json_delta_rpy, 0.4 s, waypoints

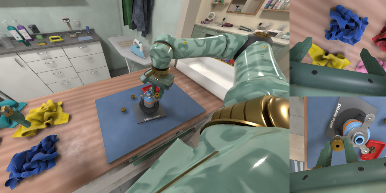R 351 -312 183, 0 0 -100, 97 25 0, 27. L 525 222 206, 0 0 -100, 0 100 0, 110. Base. Head -40 46. Camera 132 -52 515, 54 -44 -72, -64 -77 0

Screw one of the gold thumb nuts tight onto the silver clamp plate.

{"right": {"position": {"x": 0.2, "y": -0.2, "z": -1.5}, "rotation": {"roll": 0.0, "pitch": 0.0, "yaw": -52.6}, "grip": 0.00}, "left": {"position": {"x": 0.3, "y": 0.2, "z": -0.6}}, "base": {"forward": 0.3, "left": 0.0, "turn_left": 0.0}}
